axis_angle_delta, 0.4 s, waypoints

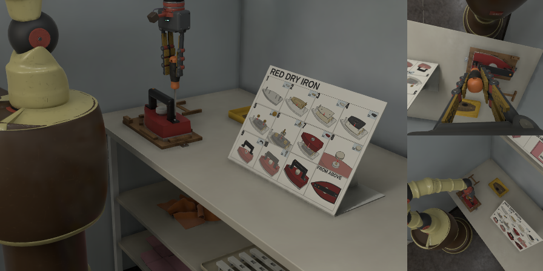R 435 -91 238, 0 0 -100, -7 100 0, 30. Base. Camera -667 -1412 701, 63 68 -37, 74 -68 1

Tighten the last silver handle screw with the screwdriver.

position: -0.1 0.0 -0.2; rotation: 0.00 -0.01 -1.00 54.7; gripper: 2.2
base: 0.0 0.0 0.0
